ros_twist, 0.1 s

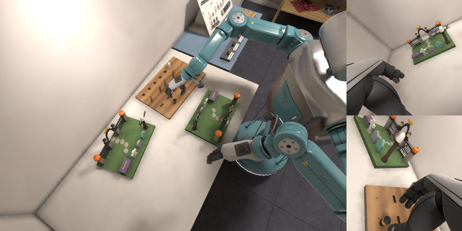R 682 -154 111, 0 0 -100, 100 9 0, 44, tips 15 17 125, 21 76 125, 4 76 125. L 547 256 323, 0 0 -100, -100 0 0, 96, tips 15 12 123, 21 -106 124, 4 -106 125. Base. Camera 729 392 941, -2 -45 -89, -100 9 -2

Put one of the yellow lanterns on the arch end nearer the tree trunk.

right_twist: {linear: {x: 0.010, y: -0.007, z: -0.094}, angular: {x: 0.05, y: -0.02, z: 0.20}}
right_gripper: {position: 0.044}
right_thumb: {thumb_x: 0.000, thumb_y: 0.000, thumb_z: 0.000}
right_index: {index_x: 0.000, index_y: 0.000, index_z: 0.000}
right_middle: {middle_x: 0.000, middle_y: 0.000, middle_z: 0.000}
left_twist: {linear: {x: 0.000, y: 0.000, z: 0.000}, angular: {x: 0.00, y: 0.00, z: 0.00}}
left_gripper: {position: 0.096}
left_thumb: {thumb_x: 0.000, thumb_y: 0.000, thumb_z: 0.000}
left_index: {index_x: 0.000, index_y: 0.000, index_z: 0.000}
left_middle: {middle_x: 0.000, middle_y: 0.000, middle_z: 0.000}
cmd_vel: {linear: {x: 0.000, y: 0.000}, angular: {z: 0.00}}
